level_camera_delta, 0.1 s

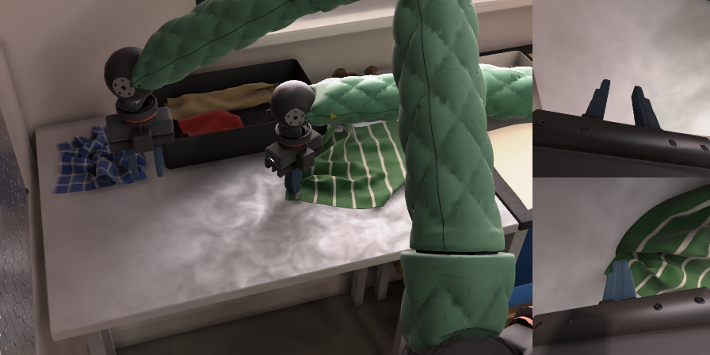R 55 928 1034, 2 100 2, 76 -3 65, 0. L -219 808 945, 1 100 0, 97 -1 24, 33. Camera 943, 0 66 75, 100 0 0

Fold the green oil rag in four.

R469503483500500500503 L497501497500498500500
